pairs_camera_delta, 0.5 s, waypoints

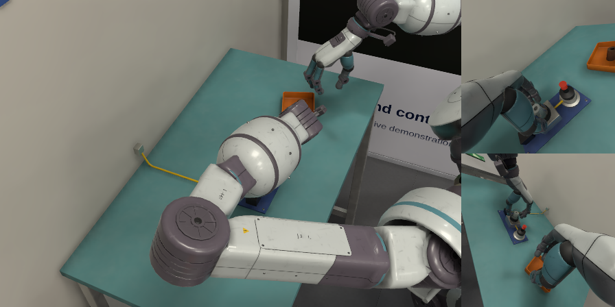R 279 -192 1481, 6 68 73, -98 18 -8, 36, tips 21 30 153, 30 86 154, 5 86 154. L 94 19 1411, 8 67 74, 78 42 -46, 46, tips 21 -25 154, 29 -91 155, 6 -91 155. Camera 1133, -5 -68 -73

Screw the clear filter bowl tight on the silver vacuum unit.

R: position x=+1 y=+0 z=+1 rotation rx=-0.1 ry=+0.0 rz=+0.1 grip=-1 thumb thumb_x=+0 thumb_y=+1 thumb_z=+0 index index_x=+0 index_y=-1 index_z=+0 middle middle_x=+0 middle_y=+0 middle_z=+0 | L: position x=-2 y=-2 z=+1 rotation rx=-4.1 ry=-38.5 rz=-40.5 grip=-13 thumb thumb_x=+0 thumb_y=-6 thumb_z=+0 index index_x=+0 index_y=+8 index_z=+0 middle middle_x=+0 middle_y=+7 middle_z=+0
